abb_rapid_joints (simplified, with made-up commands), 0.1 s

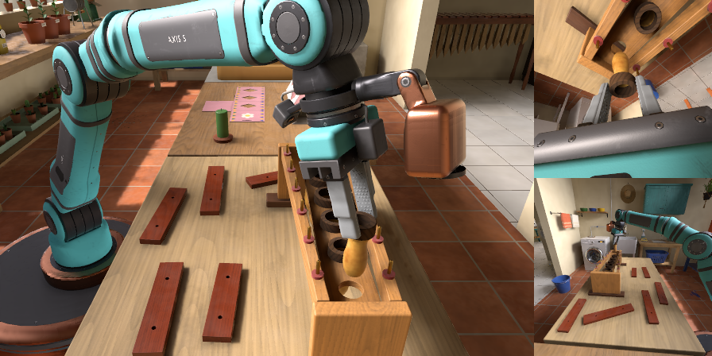R joints 46 30 50 2 81 -5, 718 -680 243, 25 -21 -95, 66 76 0, 37. Camera 581 -1049 506, 7 87 -48, 100 -8 0
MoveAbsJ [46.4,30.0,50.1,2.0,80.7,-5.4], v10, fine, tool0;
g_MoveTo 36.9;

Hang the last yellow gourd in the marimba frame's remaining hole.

MoveAbsJ [46.3,29.5,53.8,1.4,78.1,-5.4], v150, fine, tool0;
g_MoveTo 27.3;
